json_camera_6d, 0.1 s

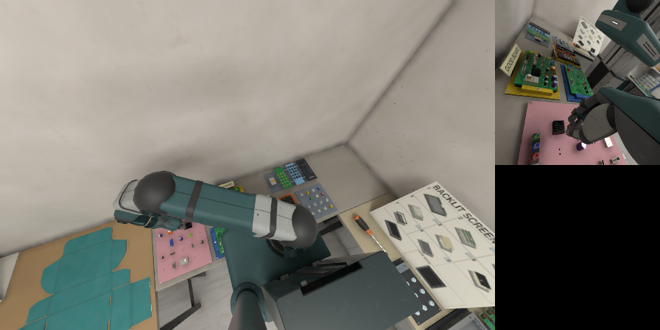R -314 279 774, 6 43 90, 95 25 -18, 4, tips 15 37 125, 24 57 125, 7 56 126. Base. Camera 1684, 0 -54 -84
{"arm": {"position": [-0.314, 0.279, 0.774], "rotation": [0.301, -0.866, 0.399, 0.952, 0.247, -0.182], "gripper": 0.004, "thumb": [0.015, 0.037, 0.125], "index": [0.024, 0.057, 0.125], "middle": [0.007, 0.056, 0.126]}, "base": [0.000, 0.000, 0.000]}

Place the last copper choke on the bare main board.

{"arm": {"position": [-0.263, 0.267, 0.777], "rotation": [0.346, -0.854, 0.389, 0.935, 0.283, -0.212], "gripper": 0.000, "thumb": [0.017, 0.046, 0.122], "index": [0.023, 0.054, 0.125], "middle": [0.007, 0.052, 0.124]}, "base": [0.000, 0.000, 0.000]}
